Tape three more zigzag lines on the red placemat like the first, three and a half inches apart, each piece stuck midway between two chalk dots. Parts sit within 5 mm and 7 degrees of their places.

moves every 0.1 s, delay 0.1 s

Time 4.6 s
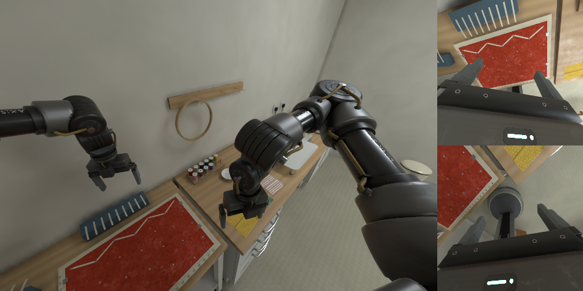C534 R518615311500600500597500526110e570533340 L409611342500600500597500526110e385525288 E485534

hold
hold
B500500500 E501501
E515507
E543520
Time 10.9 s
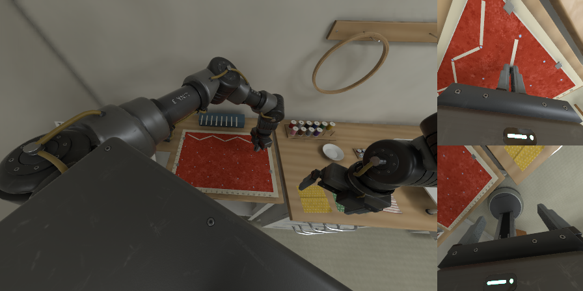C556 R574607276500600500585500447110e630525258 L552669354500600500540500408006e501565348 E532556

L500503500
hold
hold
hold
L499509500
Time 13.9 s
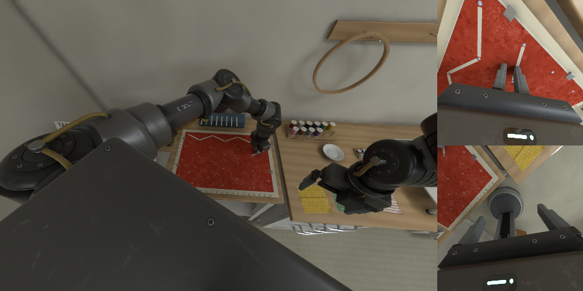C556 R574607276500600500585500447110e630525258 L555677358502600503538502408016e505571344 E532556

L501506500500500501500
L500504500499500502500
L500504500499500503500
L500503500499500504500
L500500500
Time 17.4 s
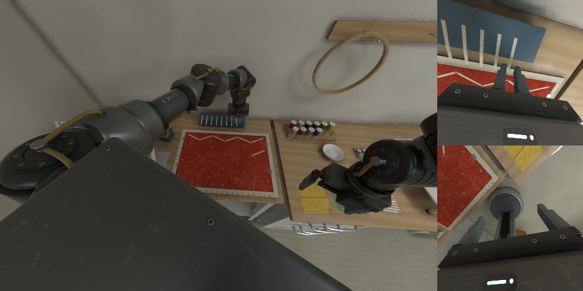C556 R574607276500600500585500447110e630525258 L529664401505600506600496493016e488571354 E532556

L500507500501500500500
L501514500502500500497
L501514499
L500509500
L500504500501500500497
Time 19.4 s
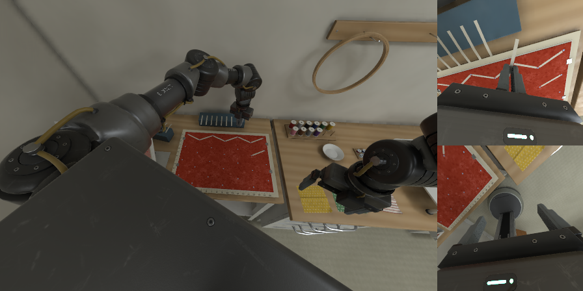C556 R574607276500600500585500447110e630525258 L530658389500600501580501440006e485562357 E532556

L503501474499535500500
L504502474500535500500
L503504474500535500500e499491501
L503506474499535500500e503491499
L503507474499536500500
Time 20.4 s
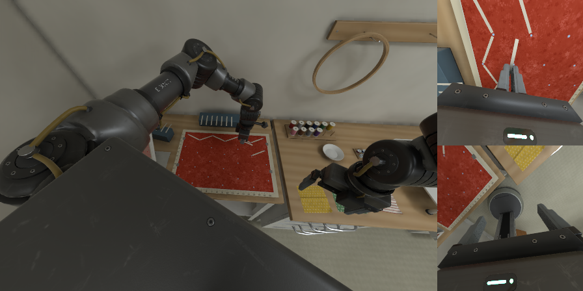C556 R574607276500600500585500447110e630525258 L534664363500600500467500406006e484558358 E532556

L501518492500511500500
L500509497e500510499
L500503499e495509501
Le497505501
hold
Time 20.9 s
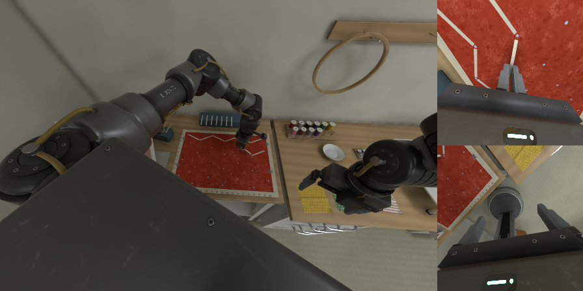C556 R574607276500600500585500447110e630525258 L534672359500600500449500414006e486563357 E532556

hold
L500500500
L500505500
L499513500
L499516500
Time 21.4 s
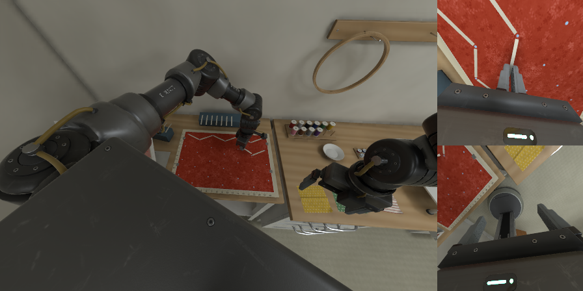C556 R574607276500600500585500447110e630525258 L534672359500600500450500414006e486563357 E532556

L499513500
L500507500500501500510
L500503500
L500500500500500500500
hold
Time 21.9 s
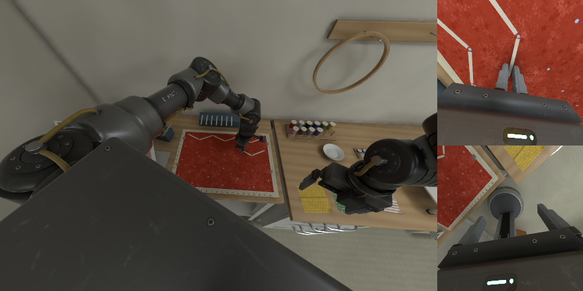C556 R574607276500600500585500447110e630525258 L534677359500600500449500414016e487568356 E532556

L499497499
L497492499500500501500
L494492497500500502500
L492498494499500503500
L493506494
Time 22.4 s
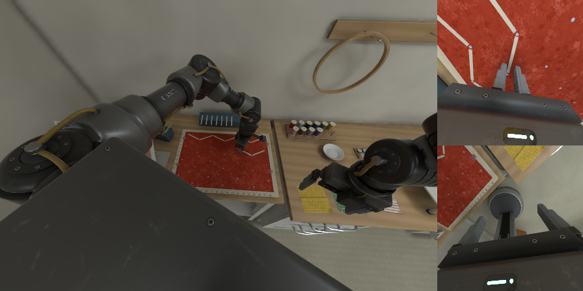C556 R574607276500600500585500447110e630525258 L533675358499600500449499414016e486566356 E532556

L497510497
L499509499
L500505499499500499500
L500504499498500498500
L500504499497500497500
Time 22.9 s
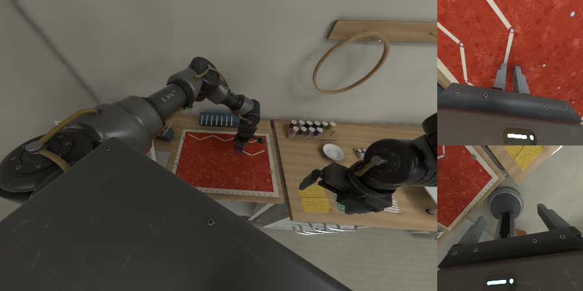C555 R574607276500600500585500447110e630525258 L531677357498600499449498414017e486568356 E532556

L500504499498500497500
hold
L500501499
L501497499
L508495495
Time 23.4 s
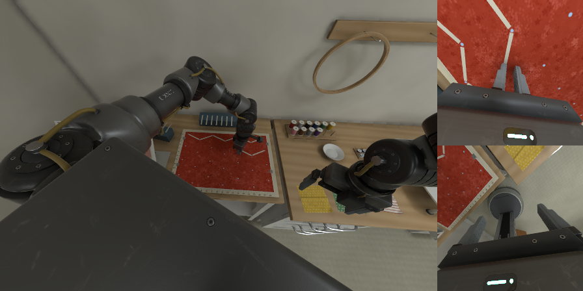C556 R574607276500600500585500447110e630525258 L531677357501600497449498414017e483568357 E532556

L520496488e520498492
L522501486
L514506491
L504508498500500501500
L500504501501500502500
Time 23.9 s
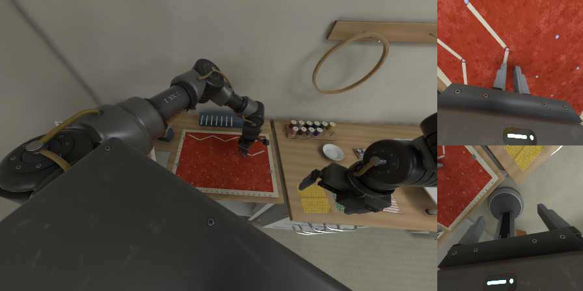C555 R574607276500600500585500447110e630525258 L538678353501600497449498414016e489569354 E532556

L500504500501500502500
L500504501501500503500
L500501500501500503500
L500498500
L504496498
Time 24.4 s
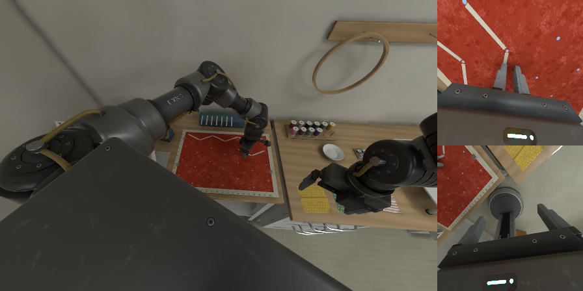C556 R574607276500600500585500447110e630525258 L538678353497600499449497414016e493569353 E532556

L510497494
L511501493
L507505495
L502506499500500499500
L500504500
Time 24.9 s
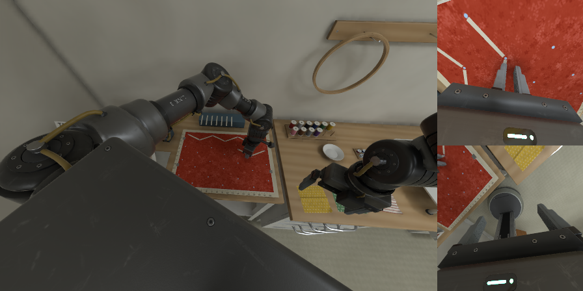C556 R574607276500600500585500447110e630525258 L541678351496600499449497414016e496569351 E532556

hold
hold
hold
L500496500500500499500
L499487501501499498500
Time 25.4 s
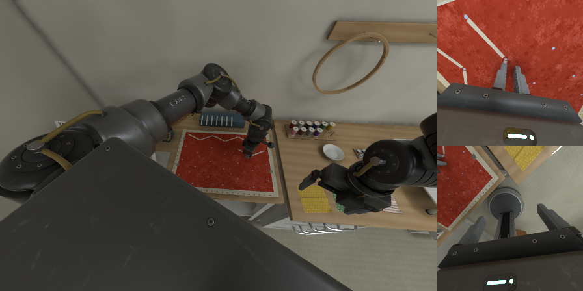C556 R574607276500600500585500447110e630525258 L542678351498600499449498414016e496570351 E532556

L491476507501493498500
L482470514501485499500e475477516
L471471523500476500500e467478518
L464476530500469500500
L460483533499465500500
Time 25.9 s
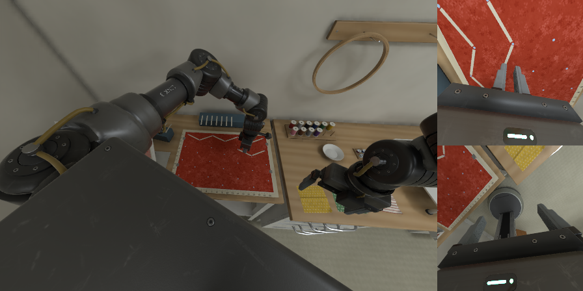C556 R574607276500600500585500447110e630525258 L535667356500600501467500406016e485561357 E532556

L459488534499464500500
L459491533500464500500
L459492532500465500500
L460493532500465500500e463498506
L459495533500464500500e465496504
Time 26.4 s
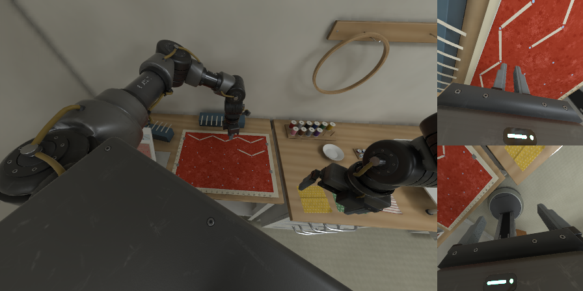C556 R574607276500600500585500447110e630525258 L515660372500600500528500404016e463559364 E532556

L460496534500465500500
L459498534500465500500
L460499533500465500500
L459501533500465501500
L459503533500465501500
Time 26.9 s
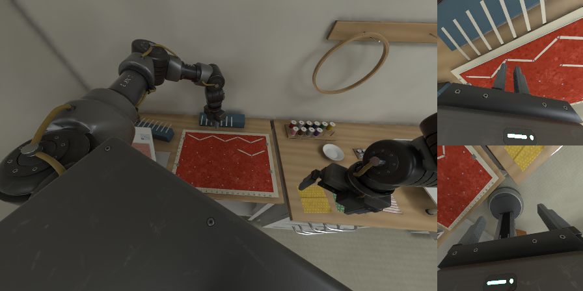C556 R574607276500600500585500447110e630525258 L494659389501600500579499439016e447560365 E532556

L462506531500466500500
L467509527500471500500
L475511521501478500500
L486510511501487500500
L494506505
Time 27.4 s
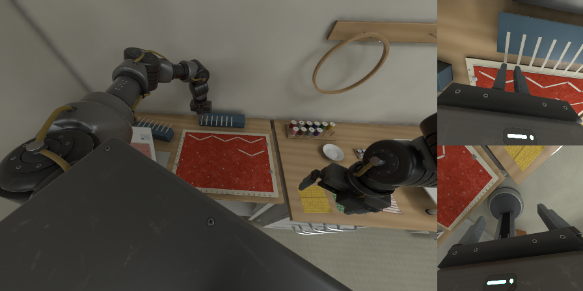C556 R574607276500600500585500447110e630525258 L477662404500600500599500488016e440564364 E532556

hold
hold
hold
hold
L500508500
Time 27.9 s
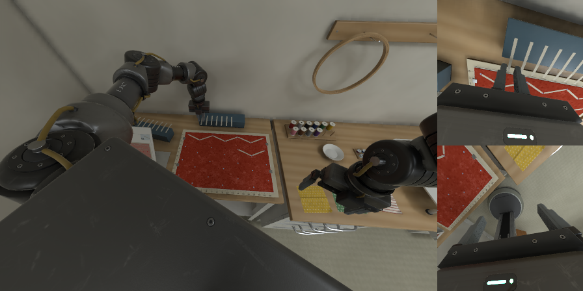C556 R574607276500600500585500447110e630525258 L475664405500600500600500492016e440566364 E532556

L500514500499500500497e509506500
L500515499
L500509500
L499504499500500501497
L499501500
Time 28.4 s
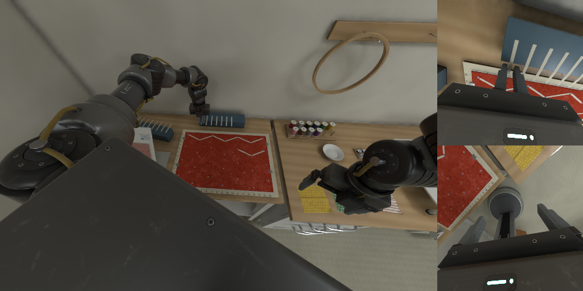C556 R574607276500600500585500447110e630525258 L475669405500600499600500492010e443568363 E532556

L500500500501499500497
hold
L501500500500500500500
L501499500
L501493500
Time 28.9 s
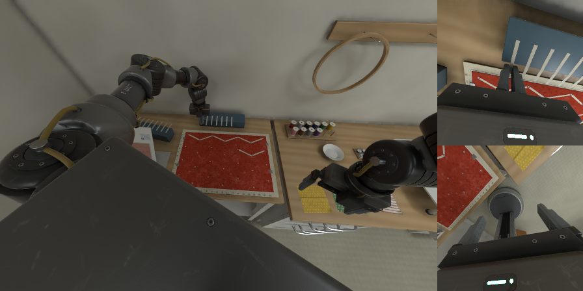C556 R574607276500600500585500447110e630525258 L475669405500600500600500493006e443568364 E532556

L502485498500501500500
L506478491500505500500
L514476481500512499500
L526480467500521500500
L536486455500528500500e503486502
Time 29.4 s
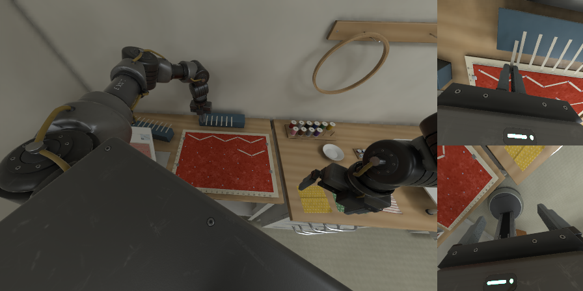C556 R574607276500600500585500447110e630525258 L479660400500600500598500482006e439563364 E532556

L542494448499533500500
L543499448499534500500
L542506448499533500500
L542510448500533500500e533505500
L540517449500532500500e538510498
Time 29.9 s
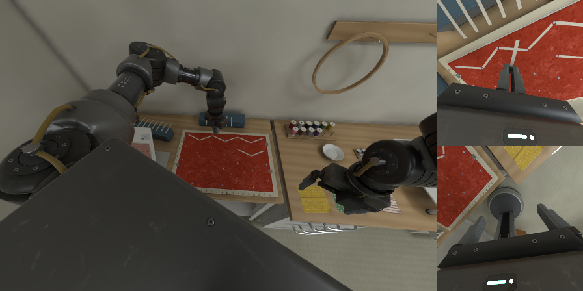C556 R574607276500600500585500447110e630525258 L499659375500600500573500432006e446560365 E532556

L538521452500530500500e541513496
L529526463499523500500
L519526476499515500500
L508520489500507500500
L503511496
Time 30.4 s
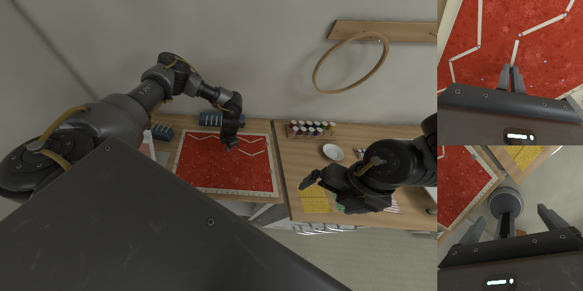C556 R574607276500600500585500447110e630525258 L514670356499600500540500408006e463567363 E532556

hold
hold
hold
L500507501500501499500
L499514501
